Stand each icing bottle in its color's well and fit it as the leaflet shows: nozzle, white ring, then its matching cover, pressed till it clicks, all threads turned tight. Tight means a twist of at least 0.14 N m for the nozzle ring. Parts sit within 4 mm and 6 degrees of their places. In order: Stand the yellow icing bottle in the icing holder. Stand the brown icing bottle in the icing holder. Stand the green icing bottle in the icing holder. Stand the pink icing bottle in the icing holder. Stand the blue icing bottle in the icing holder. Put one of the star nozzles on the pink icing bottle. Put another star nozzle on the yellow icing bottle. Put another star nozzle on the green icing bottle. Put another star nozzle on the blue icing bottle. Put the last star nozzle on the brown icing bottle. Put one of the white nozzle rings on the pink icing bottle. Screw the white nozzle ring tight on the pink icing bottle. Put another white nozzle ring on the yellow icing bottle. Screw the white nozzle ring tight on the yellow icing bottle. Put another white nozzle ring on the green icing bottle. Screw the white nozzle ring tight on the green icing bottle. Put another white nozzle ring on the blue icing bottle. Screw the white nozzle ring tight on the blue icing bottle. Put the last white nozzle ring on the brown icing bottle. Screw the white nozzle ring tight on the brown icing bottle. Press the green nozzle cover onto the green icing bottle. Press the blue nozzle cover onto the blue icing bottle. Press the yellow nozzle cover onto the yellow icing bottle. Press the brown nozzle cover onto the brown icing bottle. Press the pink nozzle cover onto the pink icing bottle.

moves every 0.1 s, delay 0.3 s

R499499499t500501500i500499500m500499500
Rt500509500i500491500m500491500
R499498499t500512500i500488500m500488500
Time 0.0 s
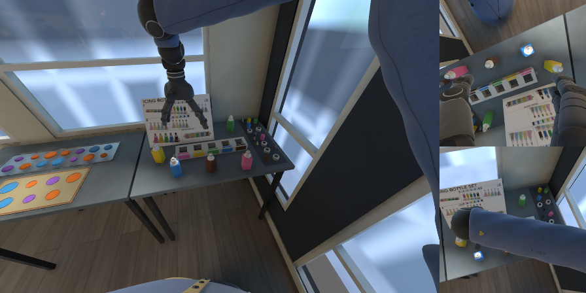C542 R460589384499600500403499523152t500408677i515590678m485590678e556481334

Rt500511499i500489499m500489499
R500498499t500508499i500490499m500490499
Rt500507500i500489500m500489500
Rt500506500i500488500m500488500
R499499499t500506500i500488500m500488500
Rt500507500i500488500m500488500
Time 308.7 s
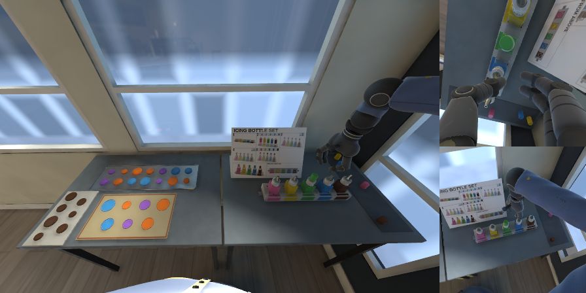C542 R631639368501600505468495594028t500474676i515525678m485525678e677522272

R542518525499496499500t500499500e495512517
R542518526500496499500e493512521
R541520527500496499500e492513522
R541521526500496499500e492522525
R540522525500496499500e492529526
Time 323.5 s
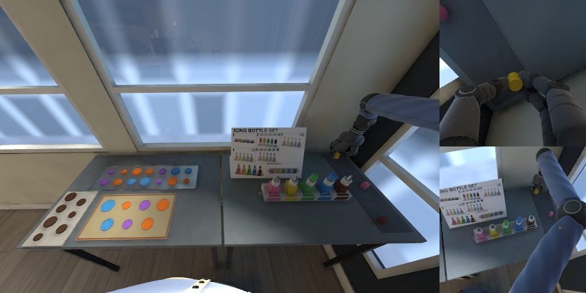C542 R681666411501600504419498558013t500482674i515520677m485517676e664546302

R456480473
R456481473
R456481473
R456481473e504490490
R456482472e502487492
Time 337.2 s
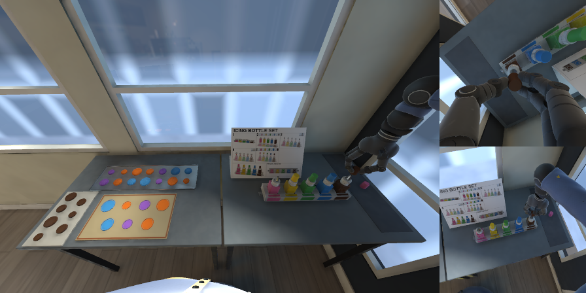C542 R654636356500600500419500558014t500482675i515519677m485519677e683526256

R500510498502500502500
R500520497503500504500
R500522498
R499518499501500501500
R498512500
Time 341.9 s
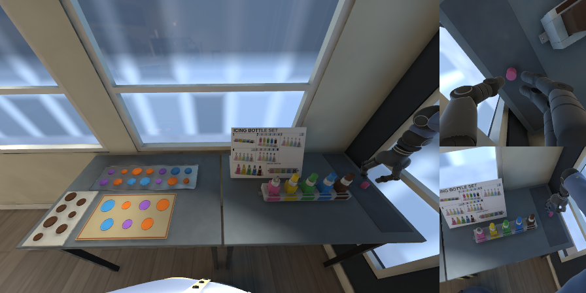C542 R699666365499600500419499558030t500473676i515526678m485526678e683539265

hold
hold
hold
R499505499
R499511498
R498515498e499514507
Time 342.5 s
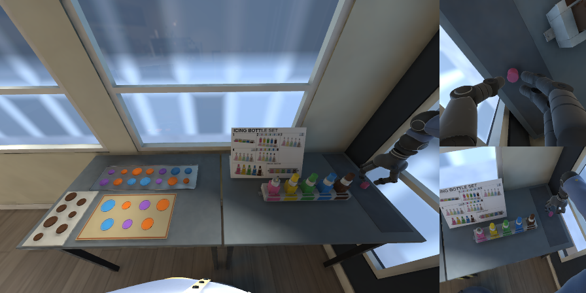C542 R699669365500600500419500558030t500473676i515526678m485526678e683543265

R498515499e500519505
R499512499e500517504
R499507499e499511505
R498502499
hold
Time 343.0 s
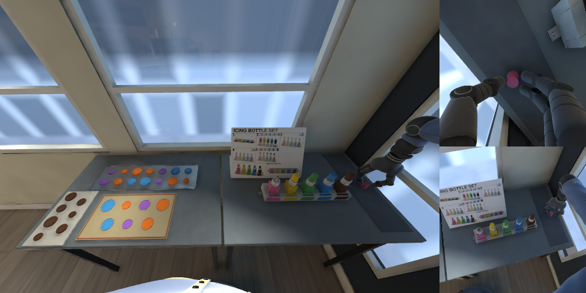C542 R699677365500600500419500558030t500473676i515526678m485526678e684549265

R499498499
hold
hold
hold
Rt500504500i500496500m500495500
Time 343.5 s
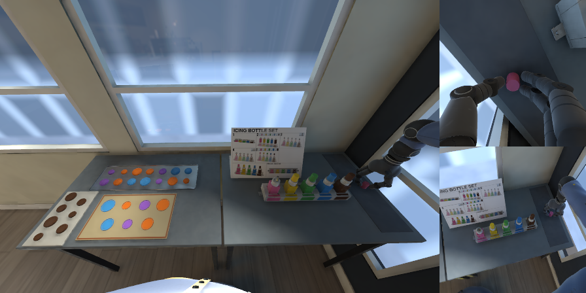C542 R699678365500600500419500558030t500473676i515526678m485526678e684550265

R499498499
Rt500504500i500496500
Rt500504500i500496500m500495500
R499498499t500504500i500496500
Rt500505498i500496499m500496499
Rt500519491i500486494m500486494
Rt500531484i500476490m500476489
R496496501t500532483i500474488m500474488
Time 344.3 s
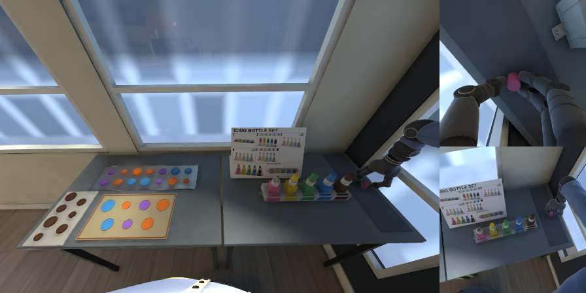C542 R699678365500600500419500558020t500478677i515521678m485520678e684550265

R491492504t500533483i500472488m500473488
R483488508i500472487
R474486512
R465483515i500471487
R457481517e491494521
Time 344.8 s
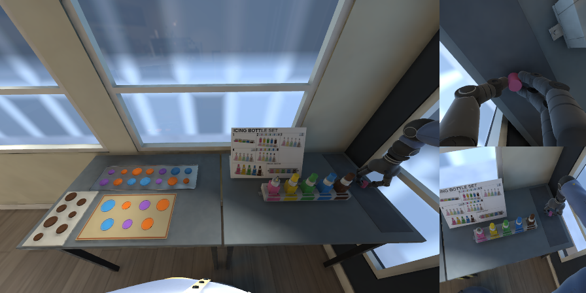C542 R697677366500600500419500558014t500482675i515519677m485517677e683549266

R453480516e491490519
R450480515
R450480512499500500500
R449480509
R448480508e491494517
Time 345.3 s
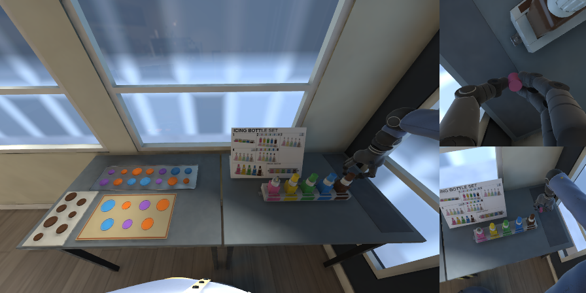C542 R679669374500600501419500558014t500482675i515519677m485517677e681545272

R449481505e491493516
R448480503e490489516
R448481500e488480516
R448481498e487479516
R448482496e488487516
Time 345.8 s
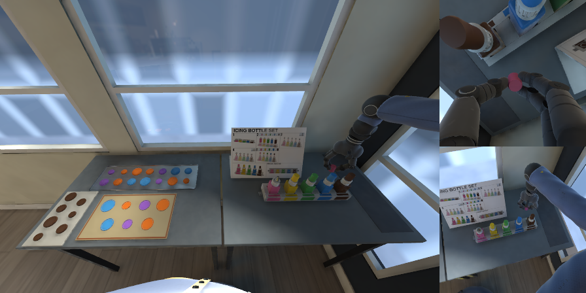C542 R648658380501600500419501558014t500482675i515519677m485517677e675539282

R448483494e490492514
R448482492e488483513
R449483489e485477514
R449483487e486481513
R450483484
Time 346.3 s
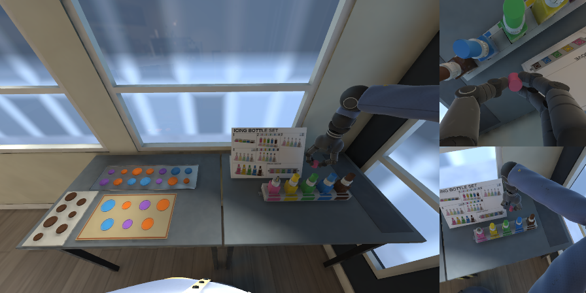C542 R620648379501600500419501558014t500482675i515519677m485517677e669528290

R450484482
R451485480
R452487478e487489512
R453489476e482475511
R456490474500500500500e482477511
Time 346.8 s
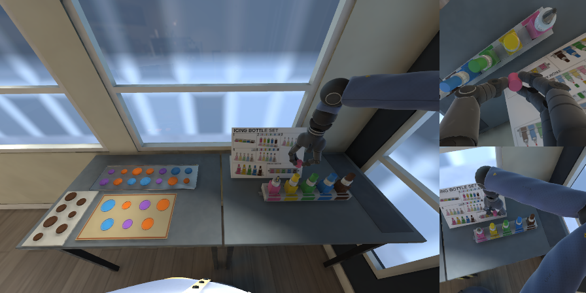C542 R595640372501600500419501558014t500482675i515519677m485517677e663521296

R463493476e488489509
R473498480e494499507
R483501487e497503505
R491503493e500504502
hold
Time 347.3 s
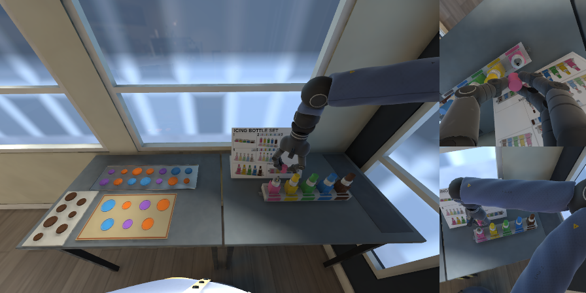C542 R572636359501600501419501558014t500482675i515519677m485517677e654511303

R498500499
hold
hold
hold
hold
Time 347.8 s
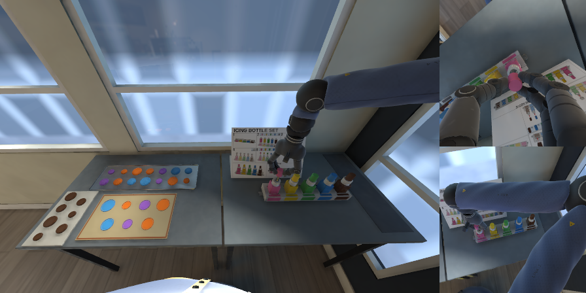C542 R567637355500600500419500558014t500482675i515519677m485517677e652511305

hold
hold
R499499498
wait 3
R500508499502500503500t500531484i500470486m500473487
R500518498503500506500
R501521497
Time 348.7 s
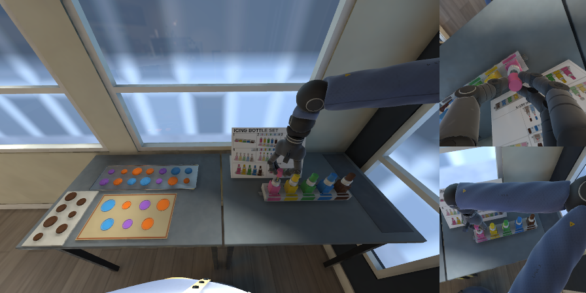C542 R567637355500600500419500558014t500482675i515519677m485517677e652511305

R500518499
R498513500
R498509500e502506501
R498507499e503505500
R499510498e503509501
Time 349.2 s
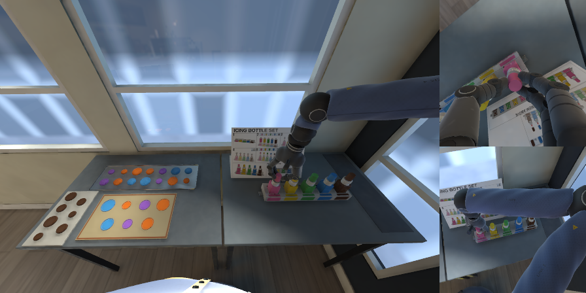C542 R567647355495600502419495558014t500482675i515519677m485517677e657520303

R500512498t500533482i500473488m500474488e503509501
R499513498
R499513498
R499512498
R499506498
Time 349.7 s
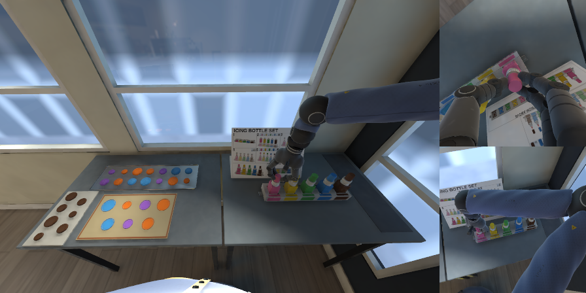C542 R568648356495600503419494558013t500482674i515519676m485517676e657521304

R499499498
R498496498
R498493498
hold
R499494498
R499496499
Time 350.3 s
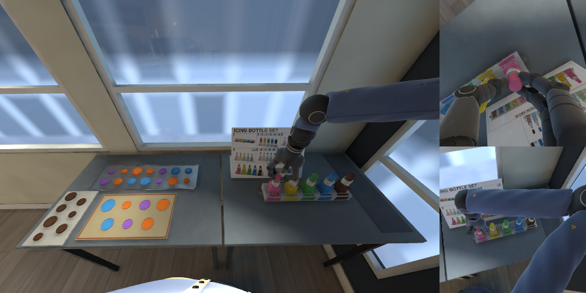C542 R567647355495600502419494558014t500482674i515520677m485517677e657520303

hold
hold
R499501499t500519491i500484494m500485494
R499503499t500502500i500498500m500498500
R499502499t500499500i500501500m500501500
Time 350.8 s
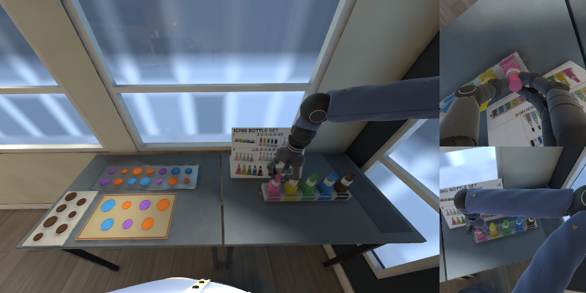C542 R567646355495600503419494558014t500482674i515520677m485517677e657520303

Rt500498500i500502500m500502500
R498499499t500497499i500503499m500503499
Rt500495500i500505500m500506500
Rt500493501i500506501m500508501
Rt500495501i500504501m500507501
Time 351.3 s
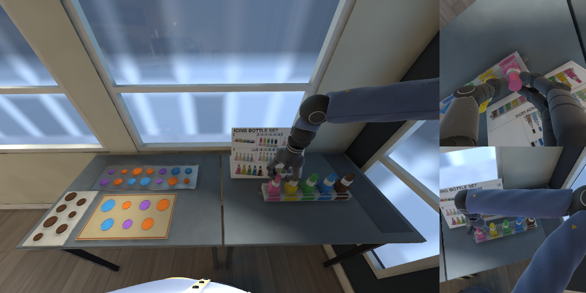C542 R567647355495600503419494558020t500478675i515522677m485520677e657521303

R499499499t500497501m500504501
hold
hold
R499489498t500491500i500509500m500509500e501493495
R499478496t500487500i500513500m500513500
R499470488500500499500t500488500
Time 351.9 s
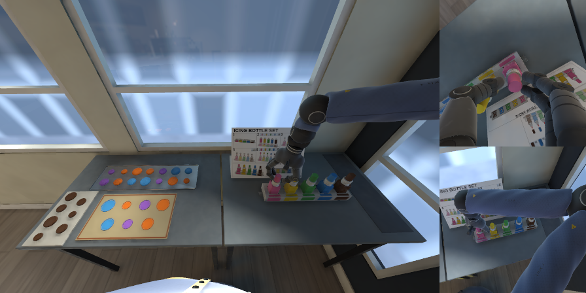C542 R567647355495600502419495558033t500472676i515527678m485528678e657521303

R498467478499500498500
R499467473498500497500e501478486
R499470471498500497500e501479486
R499477474498500497500e502485488
R499486480e502492491
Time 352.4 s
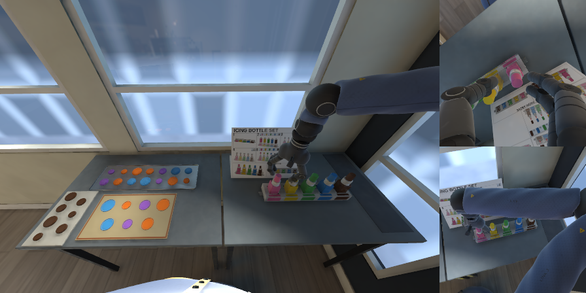C542 R567634348497600502419496558059t500458676i515540678m485540678e658510297

R499494488
R499498494
hold
hold
R498499499
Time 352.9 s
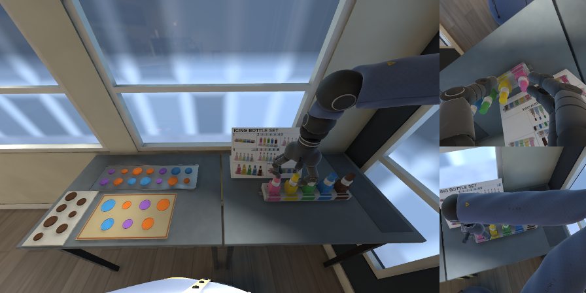C542 R567626338500600500419499558059t500458676i515540678m485541678e658505293

hold
hold
R499499499
hold
hold
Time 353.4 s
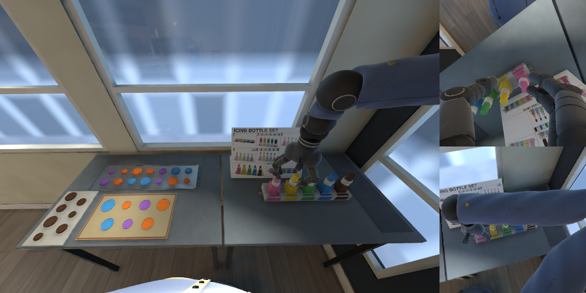C542 R567626338500600500419500558059t500458676i515540678m485541678e658505293

hold
hold
hold
hold
hold
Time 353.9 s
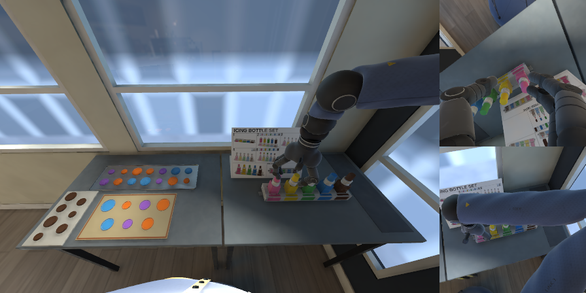C542 R567626338500600500419500558059t500458676i515540678m485541678e658505293

done
